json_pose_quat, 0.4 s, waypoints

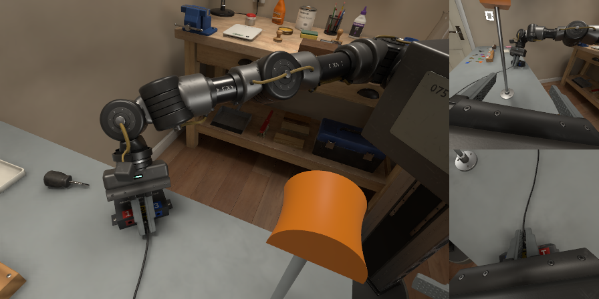R 756 -87 23, 1 53 -85, 100 3 3, 9. L 500 223 170, 49 -85 -19, -87 -45 -19, 110. Camera 752 212 471, -33 -68 -65, -93 37 8
{"right": {"position": [0.756, -0.087, 0.023], "rotation": [0.186, -0.666, -0.694, -0.201], "gripper": 0.009}, "left": {"position": [0.500, 0.223, 0.170], "rotation": [0.266, 0.627, -0.449, 0.578], "gripper": 0.110}}

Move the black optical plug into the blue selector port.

{"right": {"position": [0.755, -0.074, 0.023], "rotation": [0.184, -0.664, -0.695, -0.205], "gripper": 0.000}, "left": {"position": [0.501, 0.224, 0.169], "rotation": [0.267, 0.626, -0.449, 0.579]}}
